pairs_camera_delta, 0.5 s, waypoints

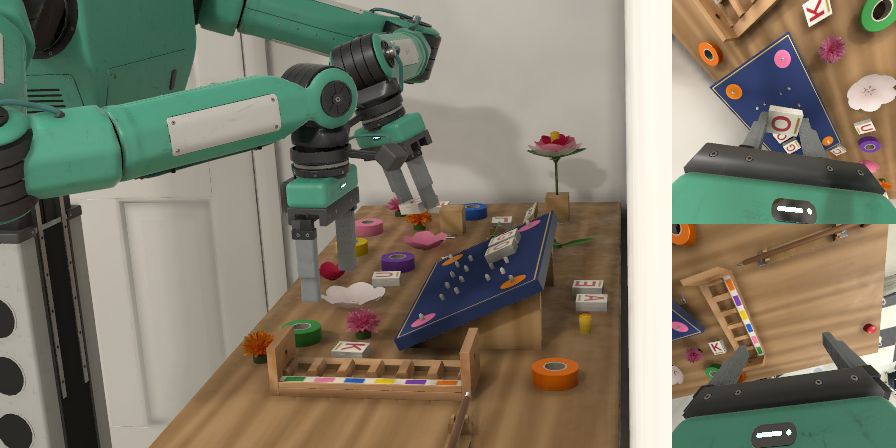R -7 59 1297, 7 97 25, -34 25 -91, 110. L 116 -36 1604, 39 90 21, -53 3 85, 45. Base. Camera 578, -8 -97 -25

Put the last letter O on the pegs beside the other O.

R: position x=+0 y=+0 z=+0 | L: position x=+96 y=+45 z=+42 rotation rx=-16.3 ry=-34.3 rz=-14.5 grip=-10 | base forward=+0 left=+0 turn_left=+0.0
